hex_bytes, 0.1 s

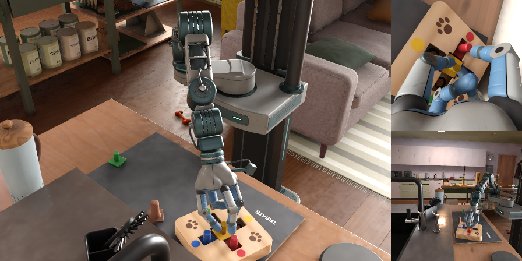R 74 855 761, 16 83 -53, -92 -7 -39, 13, tips 0 -18 157, 48 0 158, 0 14 159, 23 0 98. Camera 1712, 0 59 81, 100 0 0

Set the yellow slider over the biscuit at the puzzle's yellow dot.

8017ED8027F87FF80CFFF800800800800800800800800800800800800
